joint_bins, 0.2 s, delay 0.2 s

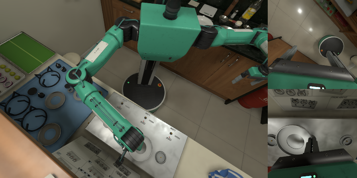R joints 85 30 -84 80 84 -94 67, 683 -164 125, 0 -2 -100, -29 -96 2, 3. L joints 103 105 -81 130 -78 109 -153, 312 505 245, 0 0 -100, 0 -100 0, 110. Torso joints 607. Base. Camera 726 -186 833, -46 4 -89, -6 100 7

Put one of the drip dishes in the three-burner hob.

128 107 128 105 126 128 125 1 128 128 128 128 128 128 128 255 128 128 128 128
